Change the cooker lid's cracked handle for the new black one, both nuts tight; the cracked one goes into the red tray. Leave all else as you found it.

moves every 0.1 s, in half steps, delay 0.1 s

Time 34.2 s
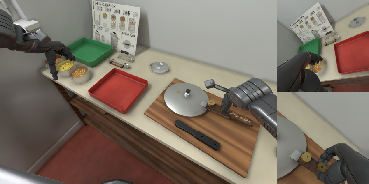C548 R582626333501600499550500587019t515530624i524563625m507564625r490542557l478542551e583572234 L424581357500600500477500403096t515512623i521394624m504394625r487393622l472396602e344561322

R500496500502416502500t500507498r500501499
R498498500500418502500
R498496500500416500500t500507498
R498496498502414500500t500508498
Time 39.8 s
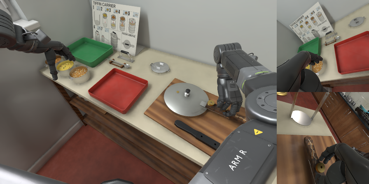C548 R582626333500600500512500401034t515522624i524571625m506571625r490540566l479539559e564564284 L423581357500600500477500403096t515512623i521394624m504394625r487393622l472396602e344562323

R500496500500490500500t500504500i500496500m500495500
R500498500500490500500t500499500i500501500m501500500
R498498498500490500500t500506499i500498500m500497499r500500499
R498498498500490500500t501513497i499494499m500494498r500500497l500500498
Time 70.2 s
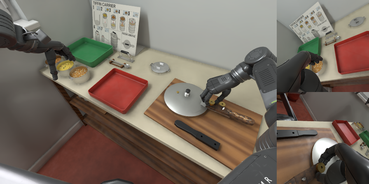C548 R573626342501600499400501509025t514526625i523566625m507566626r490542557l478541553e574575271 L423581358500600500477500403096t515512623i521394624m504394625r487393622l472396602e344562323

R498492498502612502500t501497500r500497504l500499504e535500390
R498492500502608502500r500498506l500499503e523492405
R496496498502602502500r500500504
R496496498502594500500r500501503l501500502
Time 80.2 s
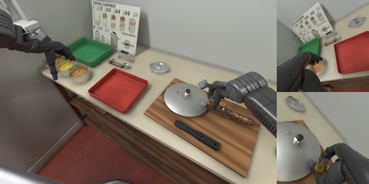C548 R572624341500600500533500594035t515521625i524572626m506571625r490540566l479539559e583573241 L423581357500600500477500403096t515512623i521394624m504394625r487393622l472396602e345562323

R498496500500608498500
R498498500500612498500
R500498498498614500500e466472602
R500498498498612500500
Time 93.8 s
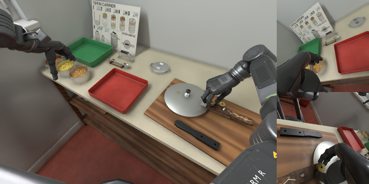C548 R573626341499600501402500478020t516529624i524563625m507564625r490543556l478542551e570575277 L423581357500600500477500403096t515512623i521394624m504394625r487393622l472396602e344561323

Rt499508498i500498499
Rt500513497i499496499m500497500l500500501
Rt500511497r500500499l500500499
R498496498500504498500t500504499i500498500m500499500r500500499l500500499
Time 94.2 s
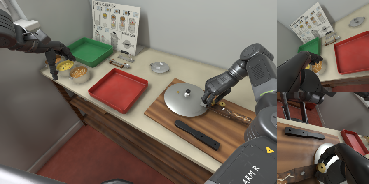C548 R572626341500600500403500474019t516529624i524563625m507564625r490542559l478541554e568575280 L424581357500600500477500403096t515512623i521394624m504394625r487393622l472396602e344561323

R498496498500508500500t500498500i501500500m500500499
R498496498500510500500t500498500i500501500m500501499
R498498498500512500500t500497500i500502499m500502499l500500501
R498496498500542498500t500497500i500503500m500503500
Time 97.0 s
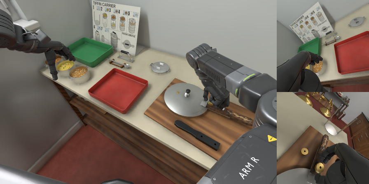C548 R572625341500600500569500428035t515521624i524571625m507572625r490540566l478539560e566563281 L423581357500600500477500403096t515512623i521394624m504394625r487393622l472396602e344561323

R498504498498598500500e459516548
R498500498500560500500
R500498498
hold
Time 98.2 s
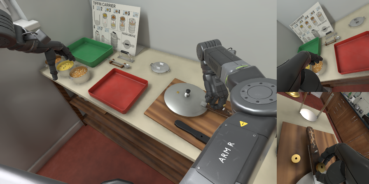C548 R572626341500600500528500404023t516528624i524566625m507566625r490540566l478539560e558564290 L423581357500600500477500403096t515512623i521394624m504394625r487393622l472396602e344561323

R500498498500484500500t501513497i499495499m500494498r500500497l501500497
R500496498500450500500t502521493i499489497m500490496e510478483
R500496496500414500500r500500497l501500497
R500496496500396500500t500516495i499493498m499491497r500500497l501500497
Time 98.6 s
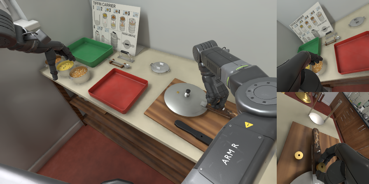C548 R572626341500600500551500414018t517531624i524564625m506564625r490540563l479539557e560562288 L423581357500600500477500403096t515512623i521394624m504394625r487393622l472396602e344562323

R500496496500392500500t499517494i498493498m499490496e536472438
R500496496500390500500t499519494i498492498r500500497l500500498
R498496496500388500500t499518494i499493498m500491497r500501497l500500498
R498498498502390500500t499516495i499494498m500492497e554522414
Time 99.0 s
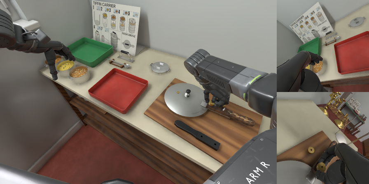C548 R572626341500600499596500473018t517531624i523563625m505564624r490540560l479539554e567556276 L423581357500600500477500403096t515512623i521394624m504394625r487393622l472396602e344562323

R500496498502390500500t498515495r500501498l500501498e557542404
R500496498502390500500t498513496i499495499m500493497r500501498
R500496498500390500500t498512496
R500496498500390500500i500496499m500493498r499501499l500501499
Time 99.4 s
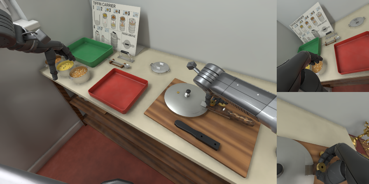C548 R572626341500600499588500548018t516531624i523564625m506564625r490541557l479540552e577562258 L423581357500600500477500403096t515512623i521394624m504394625r487393622l472396602e344562323

R500496500502392502500t498511497r499501499e518530422
R500496500502400502500m501494498l500501499
R500496500502410502500t499511497i499497499r500501499
R500496500502414502500t499510497l500501500
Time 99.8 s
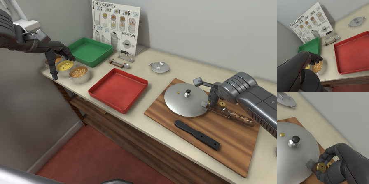C548 R572626341500600499534501594019t515530624i524563625m506564625r490542556l478541551e582568242 L424581357500600500477500403096t515512623i521394624m504394625r487393622l472396602e344562323

R500496500502416500500i499498499m500495498
R500496500502418500500
R500496500502418500500t500511497i500498500
R500496500500414500500t500513497i500497500m499494498
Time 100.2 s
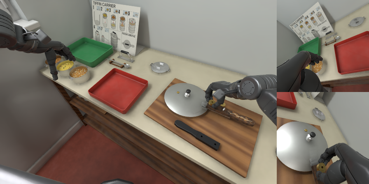C548 R572626341500600500477500597019t515529624i523563624m507564625r490543556l478542551e582571240 L423581357500600500477500403096t515512623i521394624m504394625r487393622l472396602e344562323

R498498498500408500500t500514496i500496499m499493497e494526557
R498498498500400500500t500513497
R498500498500394500500t500510497i499497499m500494498
R496496498500390500500i499498500
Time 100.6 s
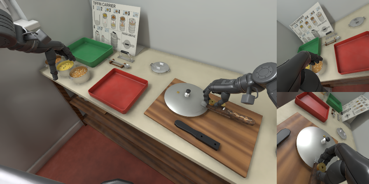C548 R573626341500600500422500563018t515530624i524563625m506564625r490543556l478542551e581575250 L424581357500600500477500403096t515512623i521394624m504394625r487393622l472396602e344561323

R496498498498388500500t500509498
R494498499498386500500e440498627
R494496499498402500500t499508498i500498499m500495498
R494494497498440498500t499507498i500500499m500497499
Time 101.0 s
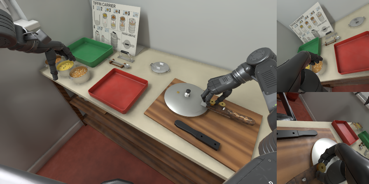C548 R573626341499600501400499492019t515529624i523563625m506564625r490543556l478542551e573576272 L424581357500600500477500403096t515512623i521394624m504394625r487393622l472396602e344562323

R496492496t499506498
R498486496t499507498r500500501
R498482496498510498500t500510497i500498500m500495498
R498478496498538498500t500512497i499497500m500494498
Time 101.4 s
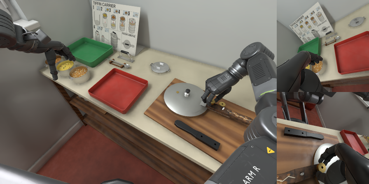C548 R572624341500600500403500475020t515529624i524564624m506564625r490543556l478542551e568575280 L423581357500600500477500403096t515512623i521394624m504394625r487393622l472396602e344561323

R498476498500566500500t501513496i499496499m500493497
R500474498500586500500t501513497i499495499m500492497r500500499e546490413
R500476496500588500500e541488407
R498478496500580502500e532490416
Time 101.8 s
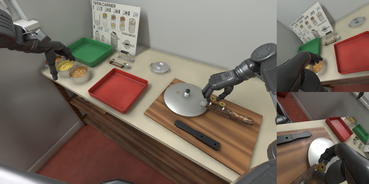C548 R572620341501600499402501521019t515530624i523563625m506565625r490543556l478542551e575574269 L423581357500600500477500403096t515512623i521394624m504394625r487393622l472396602e344562323

R498482498502564502500t500510497i500497499m500493497
R498490498502536500500t500508498i500498499m500494498
Rt500505499i500499500m500496499
R498496498500502500500t500503499i499500500m500497499r500500501
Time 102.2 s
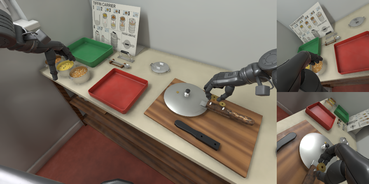C548 R572618341500600500416500555019t515530624i524564625m506565625r490543556l478542551e580573256 L423581357500600500477500403096t515512623i521394624m504394625r487393622l472396602e344561323

Rm500496498r500500502l501499501
Rt500503499m500497498r500499502l501499502
R495498488r500499502l501499502
R491500473t500507499m500496499
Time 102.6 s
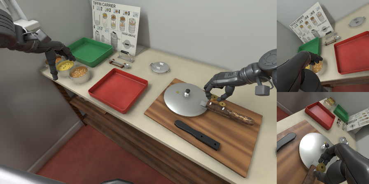C548 R572617341500600500417500555020t515529624i523564625m506565625r490542558l479541552e580573255 L424581357500600500477500403096t515512623i521394624m504394625r487393622l472396602e344561323

R486504445t500510497i500497499m500494498r500501499l500500499
R480508418t500510497
R476516404r500501498l500501498
R477526406t500511497i500496499m500492497
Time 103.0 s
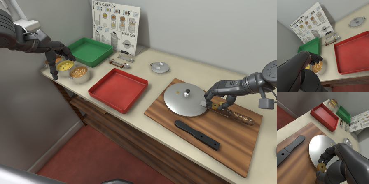C548 R569619329500600500417500555019t515530624i523564625m506565625r490543557l478541552e582574244 L424581357500600500477500403096t515512623i521394624m504394625r487393622l472396602e344561323

R483546433t501513497i499495499m500491497
R490566463t501515496i499494498m500490496
R495568486t501514497i499495499r499501499
R498556496t500508498i500498500m499494498
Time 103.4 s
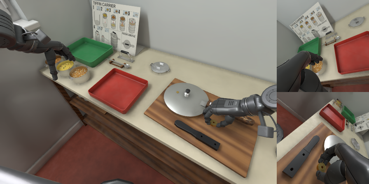C548 R567630317500600500417500555018t515530624i523563625m507564625r490543557l478542551e583578230 L423581357500600500478500403096t515512623i521394624m504394625r487393622l472396602e344561323

R498534498t500507498m499495498
R498516498t500505499i500499500m500496499
Rt500503499i499500500r500499501l500500501
R498498498m500497499r500499502l501499502
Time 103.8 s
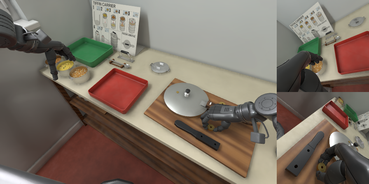C548 R567637317500600500417500555020t515529624i524564625m506565625r490543556l478542551e583579230 L424581357500600500477500403096t515512623i521394624m504394625r487393622l472396602e344561323

R498498498r500499503l501499503
Rr500499503
Rm500496499
R498498498500502500500t500503499m500498499
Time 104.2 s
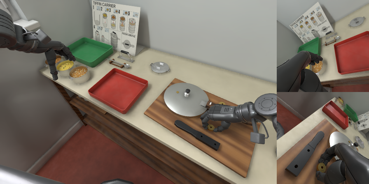C548 R567637317500600500417500555020t515529624i523564625m506564625r490542559l479541554e583580230 L424581357500600500477500403096t515512623i521394624m504394625r487393622l472396602e344561323

R498498498500506500500t500501500m500499500r500500499l500500499
R498498498500508500500t500499500i500501500m500501500
R498496498502510500500t500499500i500502500m500502500
R498492498502510498500t500498500i500503500m500503500
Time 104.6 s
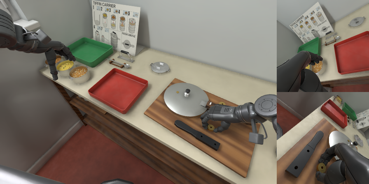C548 R567637317500600500419500558022t515527624i523565625m506565625r490542559l478541553e583580230 L424581357500600500477500403096t515512623i521394624m504394625r487393622l472396602e344562323

R498480498t500497500i500503500m500503500
R498460500500502500500t500493500i500507500m500506500r500500502l500500502
R500432500500504500500t500489500i500512500m500511500l501498503
R508420503500516500500t500489500i501511500m500511500l501498503
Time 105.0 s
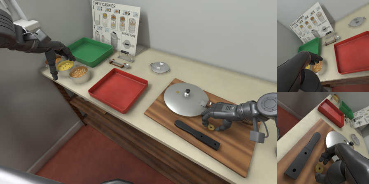C548 R567632317500600500421500562032t515523624i523570625m506570625r490542560l478540554e583579228 L424581357500600500477500403096t515512623i521394624m504394625r487393622l472396602e344562323

R525436512500548500500t500493500r500500502l501499503
R542462520500580500500r500500502
R551484523500598500500r500500502l500500502
R553494525500602500500r500500502l500500502
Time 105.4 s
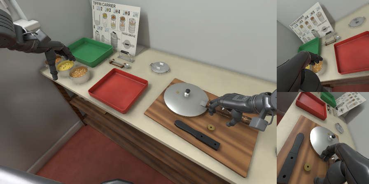C548 R573621320500600500450500587050t515514624i524579625m506580625r490542563l479539557e583578224 L423581357500600500477500403096t515512623i521394624m504394625r487393622l472396602e344561323

R555500527500604500500r500500502
R553500527502602500500
R551502525502596498500r500499501
R545502524502588498500r500499501e505492534
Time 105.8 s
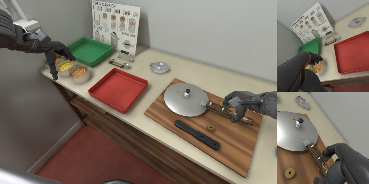C548 R584622325499600500519500598051t515514624i524579625m506580625r490542565l478539559e582579222 L424581357500600500477500403096t515512623i521394624m504394625r487393622l472396602e344561323

R532500517502566498500e505490534
R519498510500542498500r500499501e505490528
R508498503
R502496502500506498500
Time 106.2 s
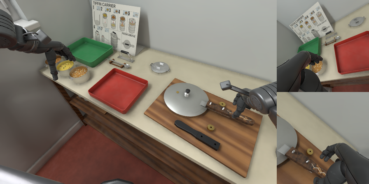C548 R590622328500600500557500582051t515514624i524579625m506580625r490540566l478539559e583577228 L423581357500600500478500403096t515512623i521394624m504394625r487393622l472396602e344562323

hold
hold
R498504498t500501500i500499500m500499500
R498510498500498500500t500505500i500495500m500495500
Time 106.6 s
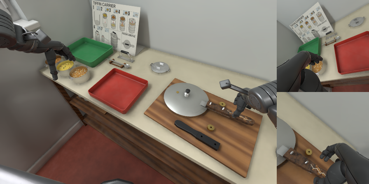C548 R591622328500600500558500582051t515514624i524579625m506580625r490540566l479539559e583577229 L424581357500600500477500403096t515512623i521394624m504394625r487393622l472396602e344562323

R498518498
R498522498500498500500t500505500i500495500m500495500
R498524498t500504500i500495500m500495500
R498522498t500504500i500495500m500495500
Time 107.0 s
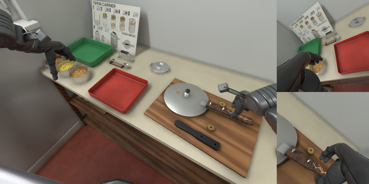C548 R591626328500600500557500582040t515519624i524574625m506574625r490540566l479539559e583578229 L424581357500600500477500403096t515512623i521394624m504394625r487393622l472396602e344562323

R498516498t500504500i500495500m500495500
R498510498t500504500i500495500m500495500
R498504500t500504500i500495500m500495500
Rt500505500i500494500m500495500
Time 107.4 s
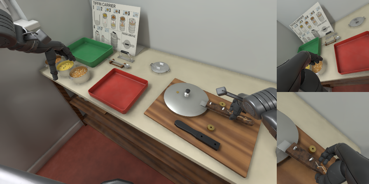C548 R591630328500600500557500582030t515523625i524568626m506568626r490540566l479539559e583578229 L424581357500600500477500403096t515512623i521394624m504394625r487393622l472396602e344562323

R498500498t500501500i500499500m500499500
Rt500507499i499497499m500497499r500500499
Rt501514496i499494497m500494497r500500497l501501498
R498498498t501518495i499491497m500492497
R498494498r500500497l501501497
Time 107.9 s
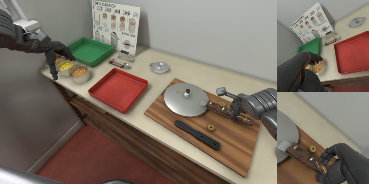C548 R591630329500600500557500582026t515525624i524567625m506566625r490540564l479539558e583578229 L423581357500600500477500403096t515512623i521394624m504394625r487393622l472396602e344562323

R498488498t501517495i499490498m499491497r500500497
R498480498l500500498
R498470498r500500497l500500498
R498466498
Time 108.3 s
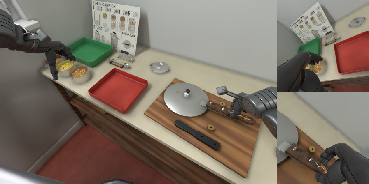C548 R591628328500600500556500583025t515526624i524566625m506566625r490540561l479540555e583578229 L424581357500600500477500403096t515512623i521394624m504394625r487393622l472396602e344562323

R498462498m500492497r500501497l500501498
R498456498
R498448498r500501498l500501498
R498452500
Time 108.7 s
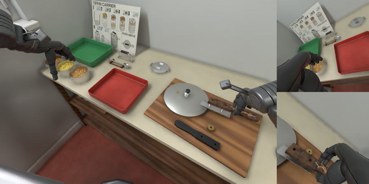C548 R591621328500600500557500582025t515525624i524566625m506566625r490541558l478541553e583577229 L424581357500600500477500403096t515512623i521394624m504394625r487393622l472396602e344562323

R498466500r500501498l500501498
R498482500
hold
Rr499502499
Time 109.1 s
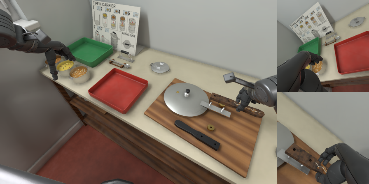C548 R591615328500600500557500582025t515525624i524566625m506566625r490542556l478542551e583576229 L423581357500600500477500403096t515512623i521394624m504394625r487393622l472396602e344562323

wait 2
R484494504
R467490511
R438486522
R417484530
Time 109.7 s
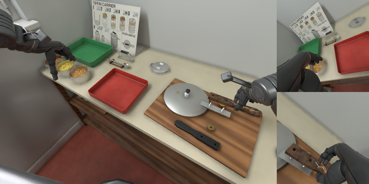C548 R588615330500600500556500583025t515525624i524566625m506566625r490543556l478542551e583576231 L424581357500600500477500403096t515512623i521394624m504394625r487393622l472396602e344562323

R397484536e498476559
R393488539500498500500t503518495
R391492539
R392496541
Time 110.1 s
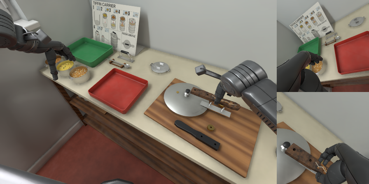C548 R570612337500600500556500583025t515525624i524566625m506566625r490543556l478542551e582572242 L423581357500600500477500403096t515512623i521394624m504394625r487393622l472396602e344562323

R392498541
R390498541500498500500e473478589
R391496539e467476588
R391496539500498500500e459478591
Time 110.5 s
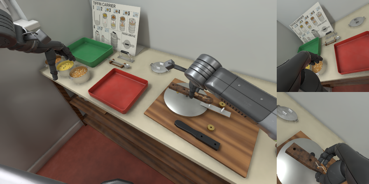C548 R548613345500600500556500583025t516525624i524566625m506566625r490543556l478542551e578569259 L423581357500600500477500403096t515512623i521394624m504394625r487393622l472396602e344562323

R391498539500498502500e451480591
R392498541
R394496541500498500500
R392496541500498500500
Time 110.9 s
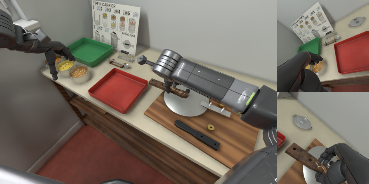C548 R526613354500600500555500584025t516525624i524566625m506566625r490543556l478542551e569565277 L423581357500600500477500403096t515512623i521394624m504394625r487393622l472396602e344562323

R391498539e428488580
R393498539502498500500e421486574
R393496539
R393496539
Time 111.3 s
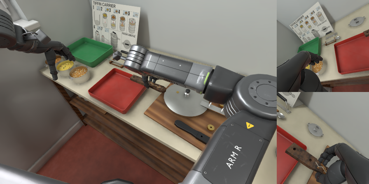C548 R504613362500600500554500584025t516525624i524566625m506566625r490543556l478542551e555562293 L423581357500600500477500403096t515512623i521394624m504394625r487393622l472396602e344562323

R395498539500498502500
R395500539t501517495i498490497e405498552
R393504539
R399512538502498500500
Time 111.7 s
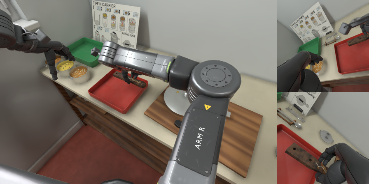C548 R482613371500600499553501585025t516525624i524566625m506566625r490543556l478542551e536562306 L423581357500600500477500403096t515512623i521394624m504394625r487393622l472396602e344562323

R419540530
R444562520502498500500
R473562509
R490544503e486520505
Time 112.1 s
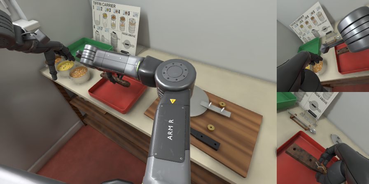C548 R465620377500600500552500586025t515525624i524566625m506566625r490543556l478542551e519567312 L423581357500600500477500403096t515512623i521394624m504394625r487393622l472396602e344562323

R500520498
hold
hold
hold
